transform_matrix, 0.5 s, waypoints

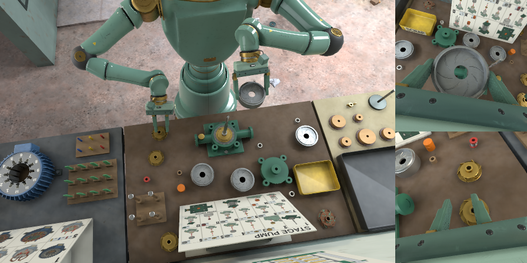R 475 -263 71, 70 -9 -70, -13 -99 0, 38. L 471 99 275, 70 2 -71, 2 -100 -1, 98. Base. Camera 896 -145 1078, -36 3 -93, 14 99 -2
right matrix: 0.699 -0.125 0.704 0.475 -0.087 -0.992 -0.089 -0.263 0.710 0.001 -0.704 0.071; gripper: 0.038
left matrix: 0.712 0.019 0.702 0.471 0.007 -1.000 0.020 0.099 0.703 -0.009 -0.712 0.275; gripper: 0.098
base: 0.000 0.000 0.000

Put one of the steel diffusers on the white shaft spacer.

right matrix: 0.697 -0.159 0.700 0.466 -0.106 -0.987 -0.119 -0.282 0.710 0.008 -0.705 0.063
left matrix: 0.710 0.015 0.704 0.469 0.005 -1.000 0.016 0.097 0.705 -0.008 -0.710 0.279; gripper: 0.088
base: 0.000 -0.001 0.000
